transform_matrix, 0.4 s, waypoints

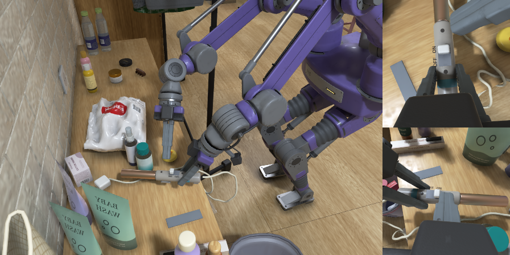R 658 233 642, 25 66 -71, 93 -36 -1, 0. L 622 273 583, 47 -17 -87, -34 -94 0, 29. Camera 740 797 1219, -20 -74 -64, -96 27 0
right matrix: 0.259 0.933 0.248 0.658 0.662 -0.359 0.658 0.233 0.704 -0.007 -0.711 0.642; gripper: 0.000
left matrix: 0.813 -0.343 0.471 0.622 -0.299 -0.939 -0.168 0.273 0.500 -0.004 -0.866 0.583; gripper: 0.029

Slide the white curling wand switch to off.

right matrix: 0.255 0.934 0.251 0.663 0.660 -0.358 0.661 0.245 0.707 -0.003 -0.707 0.627
left matrix: 0.807 -0.360 0.469 0.612 -0.313 -0.933 -0.177 0.273 0.501 -0.004 -0.865 0.586; gripper: 0.000
